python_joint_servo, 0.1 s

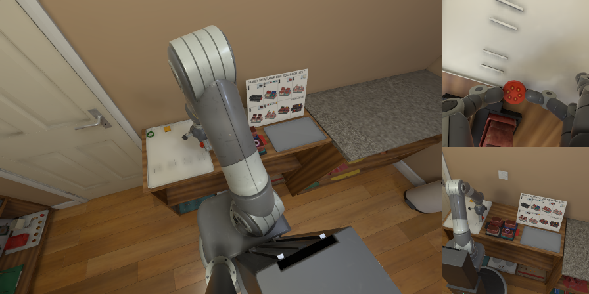R joints -21 29 -16 121 6 37 -28, 513 59 49, 0 0 -100, 97 22 0, 34, tips 0 -31 158, 30 109 169, 0 26 159, -30 111 168. Torso joints 793. Base. Camera 7 133 789, 51 -19 -84, -34 -94 0
arm.servo_j([-0.374, 0.509, -0.283, 2.104, 0.098, 0.647, -0.491])
arm.gripper.move(0.034)
arm.move_thumb(0.000, -0.031, 0.158)
arm.move_index(0.030, 0.109, 0.169)
arm.move_middle(0.000, 0.026, 0.159)
arm.move_ring(-0.030, 0.111, 0.168)
torso.move(0.793)
base.move(0.000, 0.000, 0.000)

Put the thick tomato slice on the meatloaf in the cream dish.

arm.servo_j([-0.348, 0.406, -0.291, 2.144, 0.019, 0.711, -0.587])
arm.gripper.move(0.018)
arm.move_thumb(0.000, -0.028, 0.157)
arm.move_index(0.030, 0.102, 0.173)
arm.move_middle(0.000, 0.021, 0.158)
arm.move_ring(-0.030, 0.110, 0.169)
base.move(0.000, 0.000, 0.001)
